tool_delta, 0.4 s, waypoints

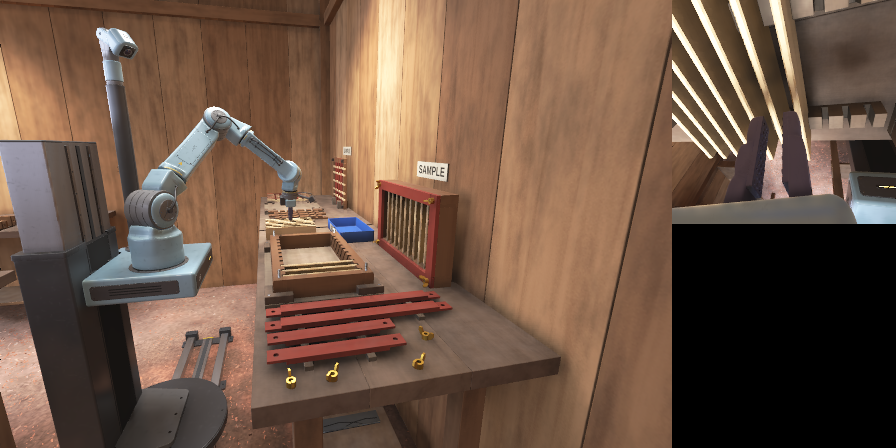R -195 289 1342, -4 99 16, 22 17 -96, 14. Base. Camera 391, 0 23 97, 100 0 0

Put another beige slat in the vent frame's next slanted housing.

R500516539481500500500
